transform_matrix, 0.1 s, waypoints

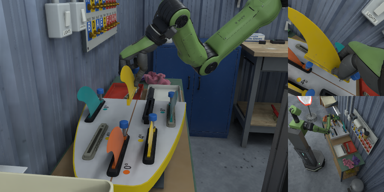R 531 -412 252, -2 -3 -100, 56 -83 1, 0, tips 16 39 123, 24 54 126, 6 52 125, -10 43 56. Base. Camera 1044 71 485, -71 -61 -36, -65 76 1
matrix: 0.828 0.560 -0.024 0.531 0.559 -0.829 -0.034 -0.412 -0.039 0.015 -0.999 0.252; gripper: 0.000; thumb: 0.016 0.039 0.123; index: 0.024 0.054 0.126; middle: 0.006 0.052 0.125; ring: -0.010 0.043 0.056
base: 0.000 0.000 0.000

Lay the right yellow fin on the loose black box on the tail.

matrix: 0.833 0.552 -0.023 0.531 0.551 -0.834 -0.039 -0.412 -0.041 0.019 -0.999 0.252; thumb: 0.023 0.084 0.092; index: 0.016 0.024 0.108; middle: 0.003 0.028 0.108; ring: -0.010 0.042 0.056
base: 0.000 0.000 -0.018
